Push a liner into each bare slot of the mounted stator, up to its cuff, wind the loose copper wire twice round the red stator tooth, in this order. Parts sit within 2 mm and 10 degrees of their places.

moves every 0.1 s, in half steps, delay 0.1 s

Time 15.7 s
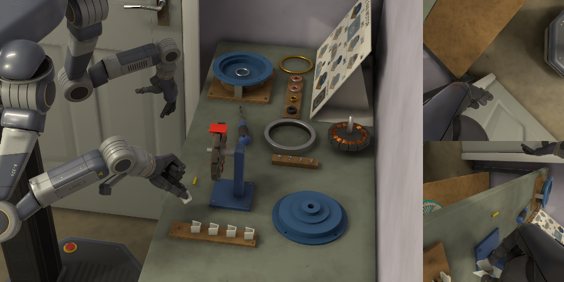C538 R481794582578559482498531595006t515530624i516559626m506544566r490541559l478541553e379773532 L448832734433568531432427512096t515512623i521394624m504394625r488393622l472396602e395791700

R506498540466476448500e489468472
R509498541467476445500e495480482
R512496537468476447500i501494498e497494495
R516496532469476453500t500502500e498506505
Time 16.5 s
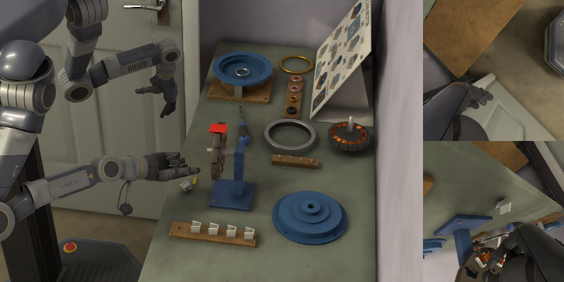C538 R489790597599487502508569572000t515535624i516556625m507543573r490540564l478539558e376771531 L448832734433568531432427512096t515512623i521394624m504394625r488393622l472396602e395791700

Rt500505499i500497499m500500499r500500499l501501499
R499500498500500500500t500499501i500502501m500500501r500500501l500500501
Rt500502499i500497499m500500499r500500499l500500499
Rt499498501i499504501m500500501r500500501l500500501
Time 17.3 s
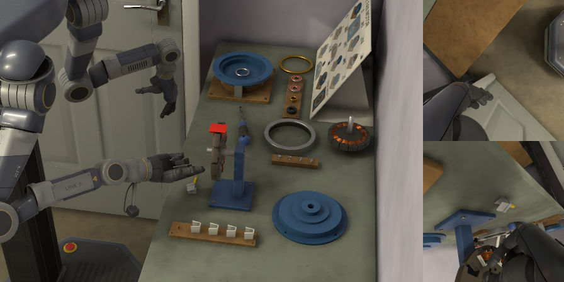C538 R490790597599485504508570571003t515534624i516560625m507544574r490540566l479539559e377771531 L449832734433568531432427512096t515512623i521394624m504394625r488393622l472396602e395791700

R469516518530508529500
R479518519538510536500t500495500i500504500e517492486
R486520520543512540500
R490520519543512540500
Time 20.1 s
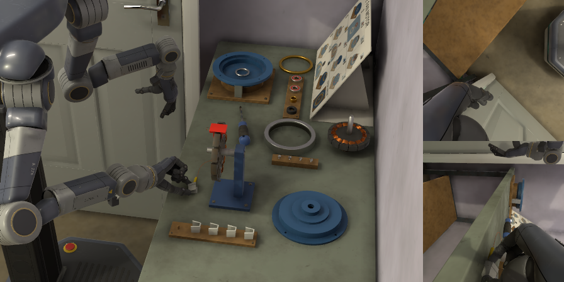C538 R482814608579562504502492600008t514531624i515563626m507544569r490540561l479540555e392766524 L448832734433568531432427512096t515512623i521394624m504394625r488393622l472396602e395791700

R477464463502504512500m500500497l500500498e489448465
R475464452502510531500t500503499i500498499m500500497r500501498l500501498e500442463
R479472454502516549500t499498502i499503502m499500508r500499507l500499506
R487482468504518553500t500496501i500503501
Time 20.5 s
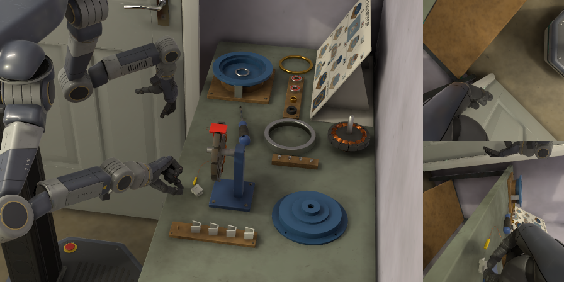C538 R477808599568574500508492599000t516539622i517554623m507544565r490541558l478540553e391757517 L448832734433568531432427512096t515512623i521394624m504394625r488393622l472396602e395791700

R495492487502510531500t500497502i500502502
Rt500501500i500498500
Rt500506499i500494498m500500498r500501498l501500499
Rt500501500i500501500m500500501r500500501l501500501
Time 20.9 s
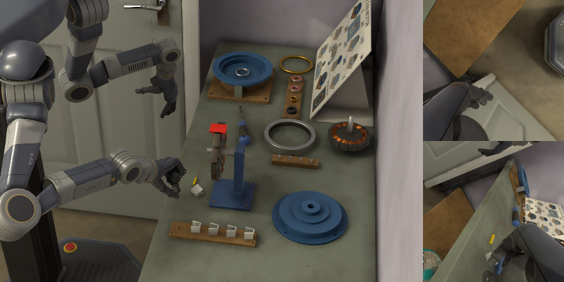C538 R476807596552585497516493598000t515536624i516556625m506544574r490540565l478539559e396751514 L449832734433568531432427512096t515512623i521394624m504394625r488393622l472396602e395791700

R498496501500506504500t500490501i499511501m500500501r500500501
R501494502502518512500t500480501i499521501l500500501
R505492504506530519500i499517500
R507490505508542526500
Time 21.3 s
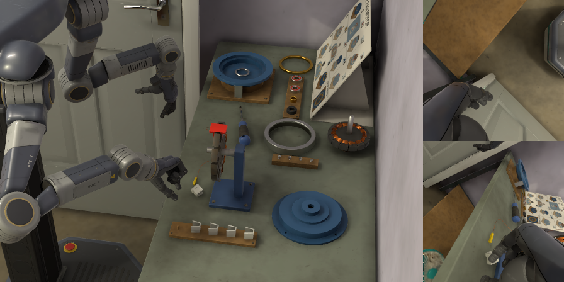C538 R476806596546589494525493596017t515525625i516569625m506544574r490540566l479539560e395754516 L448832734433568531432427512096t515512623i521394624m504394625r488393622l472396602e395791700

R507490505509550529500t500496500
R509492504515554531500
R511494503519556530500
R511496503521556529500
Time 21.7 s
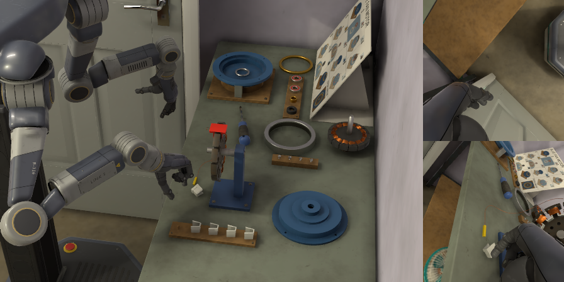C538 R477805596521597490561494579026t515518625i515575625m506544574r490540566l479539560e396768525 L448832734433568531432427512096t515512623i521394624m504394625r488393622l472396602e395791700

R511496503522556527500
R509498504524558523500
R508498502527558519500
R507498501528558517500
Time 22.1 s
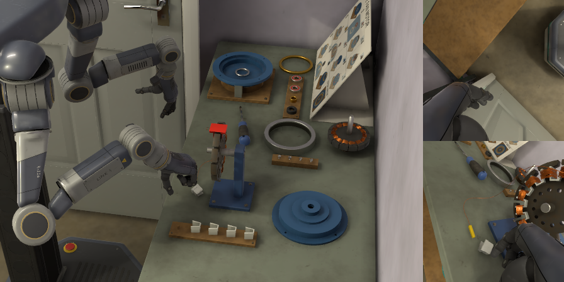C538 R479805598500600504589498545026t515518625i515575625m506544574r490540566l479539560e398778536 L449832734433568531432427512096t515512623i521394624m504394625r488393622l472396602e395791700

R507500501528558514500
R507502501529558511500
R505502502529558507500
R505502502529558502500
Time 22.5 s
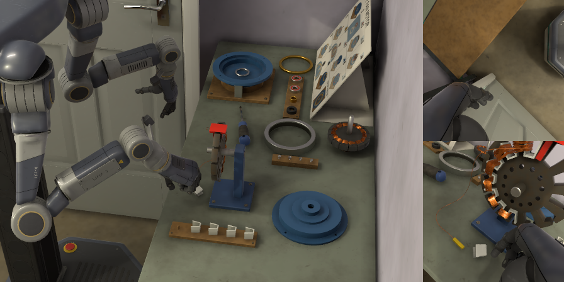C538 R480805599497596527600503502026t515518625i515575625m506544574r490540566l479539560e393786548 L448832734433568531432427512096t515512623i521394624m504394625r488393622l472396602e395791700

R505502502529558498500e462510535
R505502504529560495500e471494493
R503506505528560493500e482484469
R503508505525560491500e490484466
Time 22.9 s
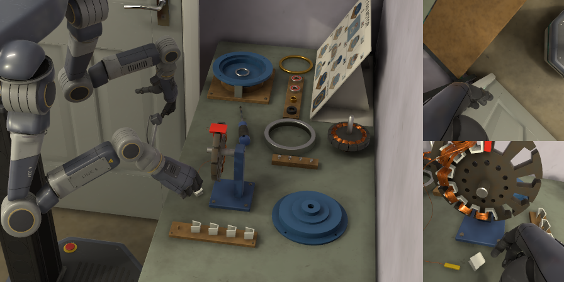C538 R483805600515588545591505459026t515518625i515575625m506544574r490540566l479539560e385789555 L448832734433568531432427512096t515512623i521394624m504394625r488393622l472396602e395791700

R504508507523558487500e501490477
R505508509520552486500e509496488
R505508509515542489500e513502499
R507508508509528492500e512506509
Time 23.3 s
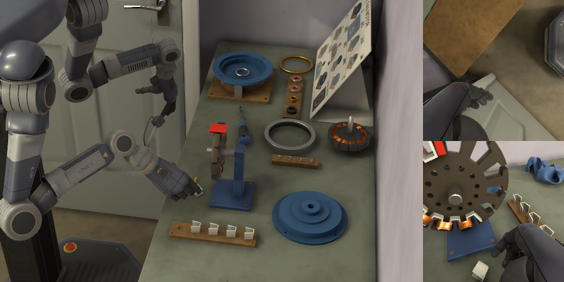C538 R485807602542578547568507427026t515518625i515575625m506544574r490540566l479539560e385786550 L448832734433568531432427512096t515512623i521394624m504394625r488393622l472396602e395791700

R506508506506516494500e508506509
hold
hold
hold
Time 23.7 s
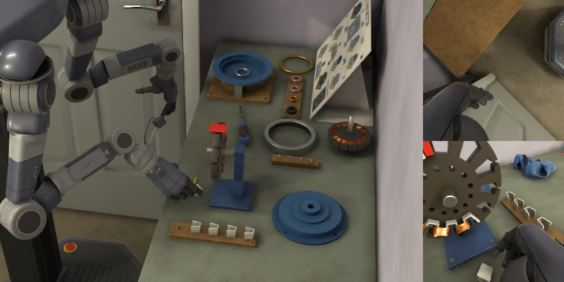C538 R486808603549575545561508421026t515518625i515575625m506544574r490540566l479539560e387787551 L448832734433568531432427512096t515512623i521394624m504394625r488393622l472396602e395791700

hold
hold
R499500498
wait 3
R499514503e508498491
R502528508e517496486
R504528507e514496492
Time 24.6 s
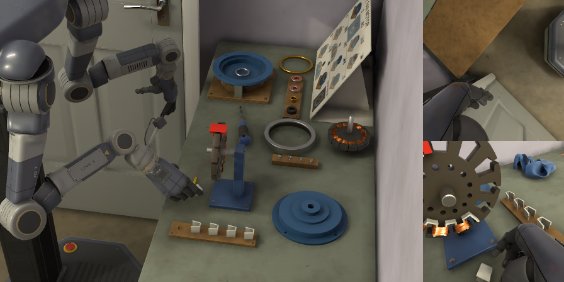C538 R486810603549575545561508421026t515518625i515575625m506544574r490540566l479539560e387787550 L448832734433568531432427512096t515512623i521394624m504394625r488393622l472396602e395791700

R503520505
R499512503
hold
hold
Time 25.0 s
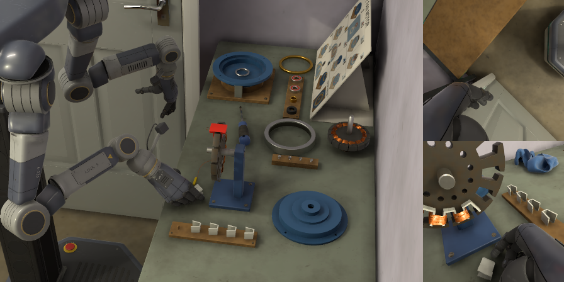C538 R487814604549575545561508421026t515518625i516575625m506544574r490540566l479539560e389786549 L448832734433568531432427512096t515512623i521394624m504394625r488393622l472396602e395791700

hold
R501502502492500511500t500510500i499493500
R502504503487498519500t500514500i499489500
R500504504492498514500t500513500i500489500
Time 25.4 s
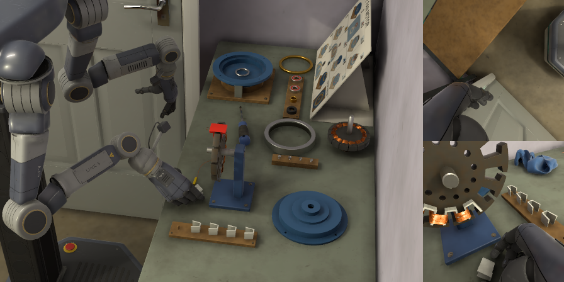C538 R488814604546578542560507421020t515523625i516573625m506544574r490540566l479539560e390788552 L448832734433568531432427512096t515512623i521394624m504394625r488393622l472396602e395791700

R496506505498500508500t500510500i500487500
Rt500504500i500491500
Rt500501499i500497499
Rt500505498i500493497m500500498r500500498l500500499
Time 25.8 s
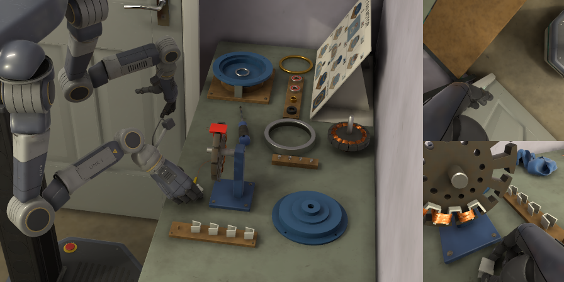C538 R488814604543581540560507420008t515532625i516566627m506544574r490540566l479539560e391790556 L448832734433568531432427512096t515512623i521394624m504394625r488393622l472396602e395791700

Rt501508497i501490496m500500497r500500497l501500497
Ri500491497m500500497r500500497
Rt501508498m500500497r500500497l501500497
Rm500500497r500500497
